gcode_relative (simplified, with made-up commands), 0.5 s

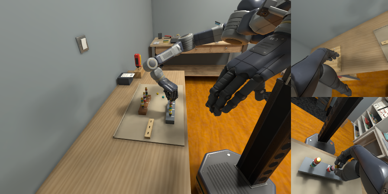R 450 -214 922, 0 0 -100, -83 55 0, 6, tips 15 35 124, 24 57 125, 6 55 125, -10 40 66, -22 39 59. L 443 229 1207, 0 0 -100, -100 0 0, 96, tips 15 12 123, 21 -106 124, 4 -106 125, -13 -107 122, -28 -104 102. Base. Camera 669 457 1402, -9 -83 -55, -98 15 -8

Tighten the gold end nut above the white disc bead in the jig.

T1 G91 G1 X-1.4 Y-1.6 Z0.4 A-0.3 B0.1 C-59.3 S0.0
T1 M100 (thumb) 0.6 5.2 -2.1
T1 M100 (index) -0.2 -3.4 -1.3
T1 M100 (middle) 0.1 -2.8 -0.8
T1 M100 (ring) 0.1 0.0 -5.1
T1 M100 (little) 0.6 1.0 -4.3
T2 G91 G1 X0.0 Y-0.4 Z0.1
